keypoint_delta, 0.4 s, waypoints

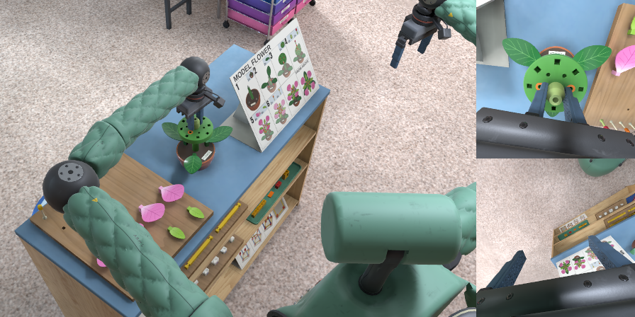R 536 864 1117, 0 100 0, -80 0 -60, 110. L -76 1118 1061, 0 100 0, -65 0 -76, 27. Camera 1293, 4 77 64, 100 -5 0

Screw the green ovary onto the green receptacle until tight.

R500500500 L499503499491499536512499465
